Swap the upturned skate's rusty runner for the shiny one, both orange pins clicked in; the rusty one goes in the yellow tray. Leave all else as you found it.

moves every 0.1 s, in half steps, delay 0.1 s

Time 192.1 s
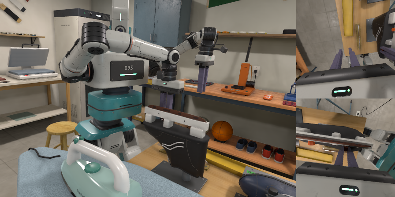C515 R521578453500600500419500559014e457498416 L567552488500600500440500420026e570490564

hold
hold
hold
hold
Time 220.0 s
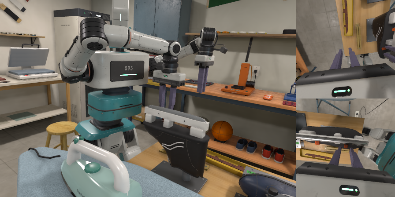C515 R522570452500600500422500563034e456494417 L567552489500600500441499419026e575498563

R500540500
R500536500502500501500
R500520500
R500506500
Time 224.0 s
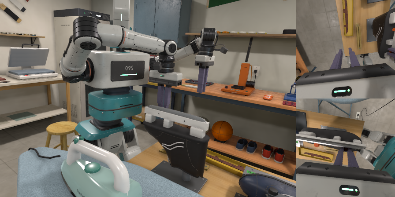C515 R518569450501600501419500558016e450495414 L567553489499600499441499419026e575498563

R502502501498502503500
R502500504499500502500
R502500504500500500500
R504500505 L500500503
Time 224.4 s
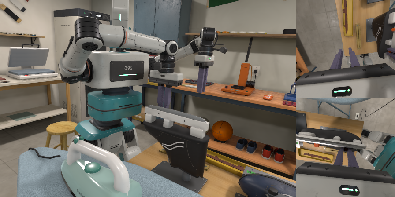C515 R518569450500600500419500559016e452495415 L567552488500600500441500420026e575498562

hold
R504500505
R502500501 L500500500
R500500500501500498514
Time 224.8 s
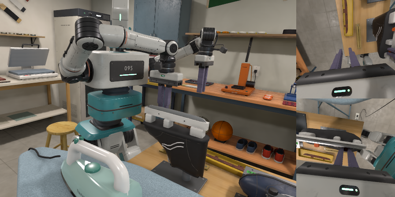C515 R518570450499600499419500559016e453495415 L567552489500600500441499419026e575498563

hold
hold
hold
R502496501500500500530
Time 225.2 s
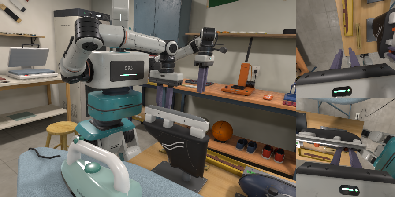C515 R518570450500600500419500559030e452495415 L567552489500600500441499419026e575498563

R507476507
R512452514
R520432510e507472525
R524420500e509470529
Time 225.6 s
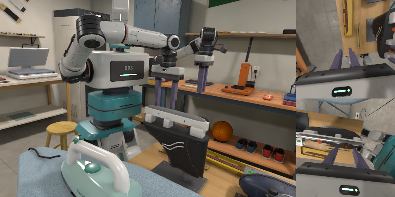C515 R520562452500600500419500559060e453493417 L567552489500600500441499419026e575498563

R523426495e509478526
R519442494
R510468497
hold
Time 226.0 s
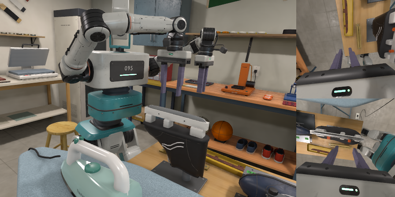C515 R525547451500600500419500559060e455488423 L567552489500600500441499419026e575498563

hold
hold
hold
hold
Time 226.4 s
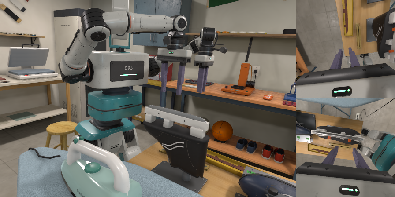C515 R525547451500600500419500559060e456487423 L567552489500600500441499419026e575498563

hold
hold
hold
hold
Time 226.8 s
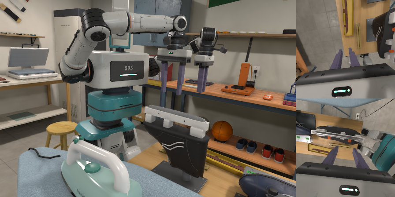C515 R525547451500600500419500559060e456487423 L567552489500600500441499419026e575498563

done
